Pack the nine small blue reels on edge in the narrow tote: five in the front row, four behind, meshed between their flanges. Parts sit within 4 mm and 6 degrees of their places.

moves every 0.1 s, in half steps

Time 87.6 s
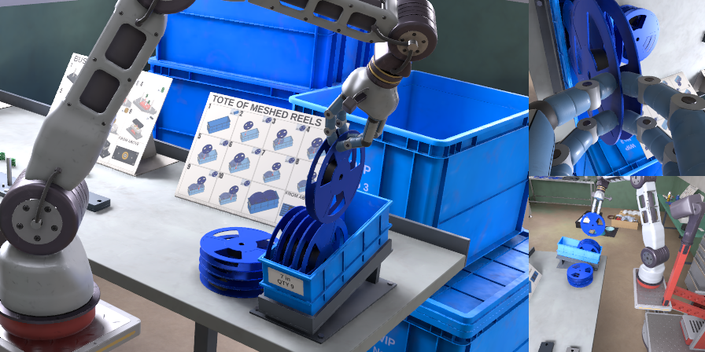C520 R545605579471586543423453543000t518493645i518507646m482507646r482493646e470537546

hold
R497526506497500496500
R494550511495500493500
R492562517
R496558516498502498500
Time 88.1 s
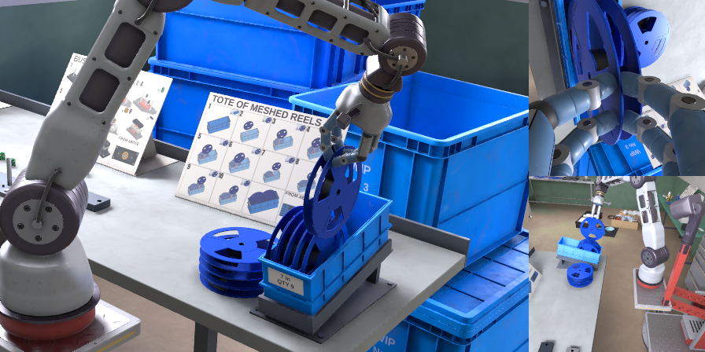C520 R544615581474588541422456544000t518493645i518507646m482507646r482493646e469536547

R498554514
R500550512
R502550512
R505554511
R509560509
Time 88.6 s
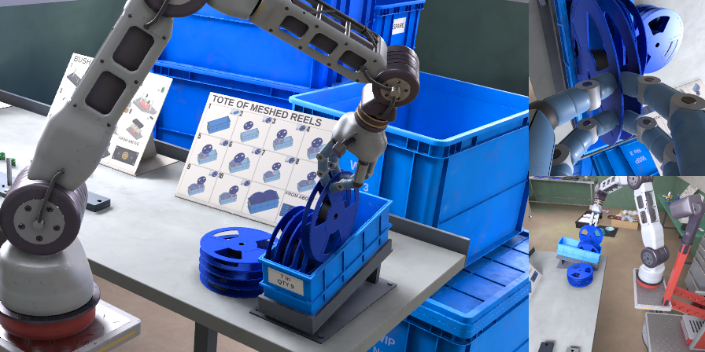C520 R544628584474588540422457544000t518493645i518507646m482507646r482493646e472538549

R509568509
R511576511t500509496i500487493
R509580511
R509574509
R505564507
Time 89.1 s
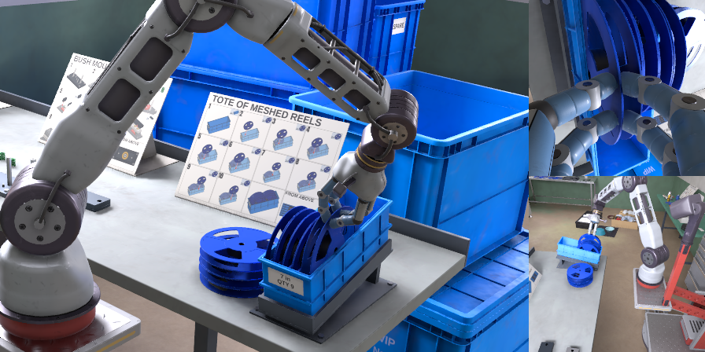C520 R547647587474588541422456544000t518493645i518507646m482507646r482493646e481543551

R503548506
R503538504t500507497i500490495m500489495r500510496
R504520501503498504500t500502499i500496499m500496499r500503499
R504510497507498509500t500499500i500501500m500501500r500499500
R507502495510496513500
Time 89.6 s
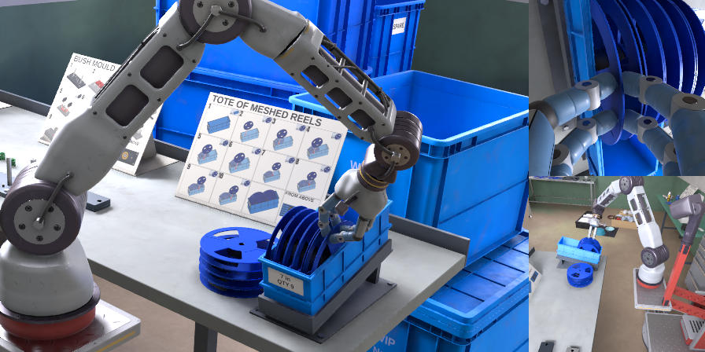C520 R548653587471586542423453543000t518492645i518508647m482508647r482492646e487547551

R507502495514496518500t500499500r500499500
R507496495512496518500t500499500i500500499m500500499r500499500
R503490494510496513500t500497500i500502499m500502499r500497500
Rt500493500i500507499m500507499r500493500
Rt500493501i500508499m500508499r500493500
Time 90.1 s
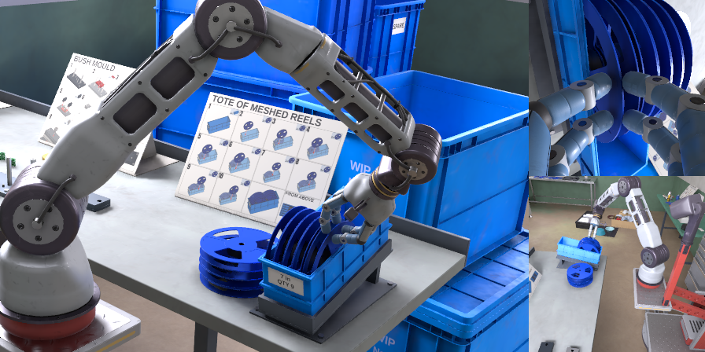C520 R548652586460578548427441536011t518487645i518514646m482513646r482487646e493552549

R500498500500500502500i500507500m500507500
Ri500502501m500503501
Rm500500501
R498484498t500499500i500499500
R495454491
